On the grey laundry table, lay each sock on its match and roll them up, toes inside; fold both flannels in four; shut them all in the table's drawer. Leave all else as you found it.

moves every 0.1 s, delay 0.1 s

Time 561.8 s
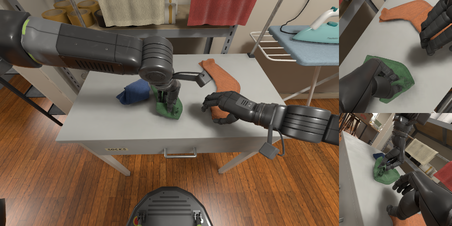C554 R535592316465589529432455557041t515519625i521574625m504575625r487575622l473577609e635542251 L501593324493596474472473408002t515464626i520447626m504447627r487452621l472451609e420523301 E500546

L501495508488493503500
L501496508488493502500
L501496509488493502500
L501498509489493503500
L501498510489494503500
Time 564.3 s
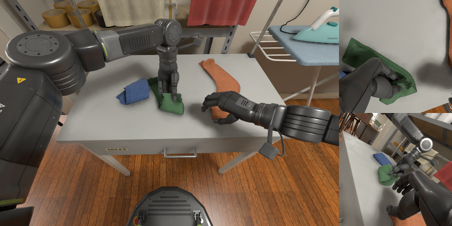C554 R535592315465589529432454557041t515519625i521574625m504575625r487575622l473577609e635542251 L504597338511562422508421439002t514464626i520447626m504447626r487452621l472451609e441539308 E500546

L500497496515500502500
L499497496515500502500e487483496
L500498497510500501500e494486497
hold
hold
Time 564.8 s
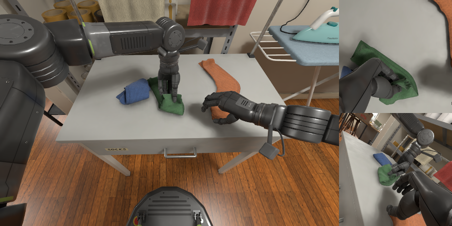C554 R535592315465589529432454557041t515519625i521574625m504575625r487575622l473577609e635542251 L505597337509576436510436424002t514464625i520447626m504447627r487452621l472451609e436532307 E500546

hold
hold
hold
L498498500507500501500t505463482i499521491m501511494r500499501l500499501
L497497502515500502500t503481492i500504497m500499497r500491501l498491501
L496496504519499502500t501507499i501488499m500486499r499481501l499482501
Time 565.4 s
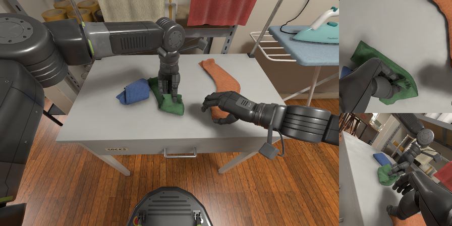C554 R535592315465589529432455557041t515519625i521574625m504575625r487575622l473577609e635542251 L505597337508578438510437423002t514464625i520447626m504447627r487452622l472450609e436532306 E500546

L497496505519499502500t501518500i500482499m500483500r500478501l501476499
L498496506519500502500t501521500i500483499m500485499r501487499
L499494506520500503500t500513499m500490499r501491499l502492499
L498494505519500503500t500503500i500496500m500496500l501497500
L498495505519500503500t500499500i501500500e502484495
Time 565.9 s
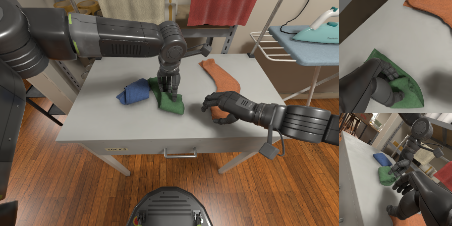C554 R535592315465589529432455557041t515519625i521574625m504575625r487575622l473577609e635542251 L503596341505594465513465407040t515481624i521426625m504427625r488429622l472425609e432524304 E500546

L498496503519500502500i500501500l500499500e504484495
L499495501519500502500
L500491499519500502500
L500487499518500502500
L499486500512500501500
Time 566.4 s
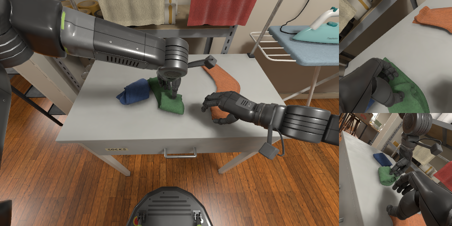C554 R535592316465589529432455557041t515519625i521574625m504575625r487575622l473577609e635542251 L503594344501600496514496401039t515480624i521426625m504426626r488426622l473424609e434517302 E500546

L498487501
L498488501
L499488500
hold
L499496499
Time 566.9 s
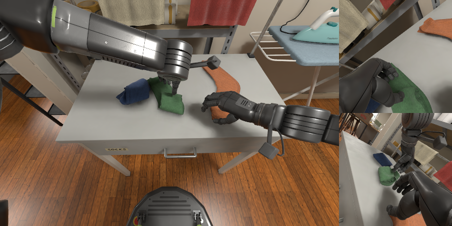C554 R535592316465589529432455557041t515519625i521574625m504575625r487575622l473577609e635542251 L503588345499600507514507401039t515480624i521426625m504426626r488426622l473424609e434513300 E500546

hold
L499499499
hold
Lr500499500
L500499494501501500500t500504500i500496500m500496500r500496500l500496500
L501499488503503500500e500494497
L501499481504506500500
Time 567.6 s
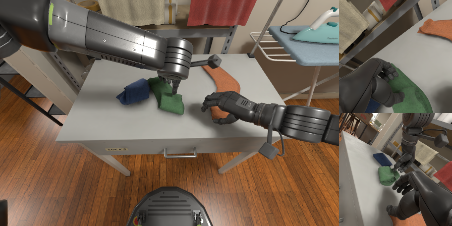C554 R535592316465589529432455557041t515519625i521574625m504575625r487575622l473577609e635542251 L503588344499600507513507401043t515482624i521424625m504424626r488423622l472421609e434513300 E500546

L501499477504507500500
L501499475505508500500
L502500475505509500500
L502501477506510500500
L501501480506510500500e496496498
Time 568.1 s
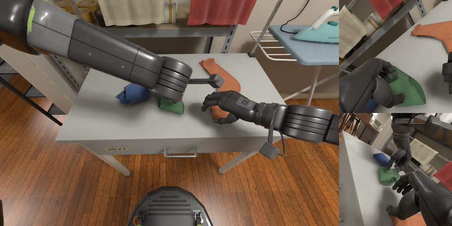C554 R535591315465589529432454557041t515519625i521574625m504575625r487575622l473577609e635541251 L505587334501599515500515401047t515484624i521422625m504422626r488422622l473420609e432510298 E500546

L500501484506510500500e497497498
L500501487506511500500e496497498
L500505491505509500500
L500508496503506499500
L500515499
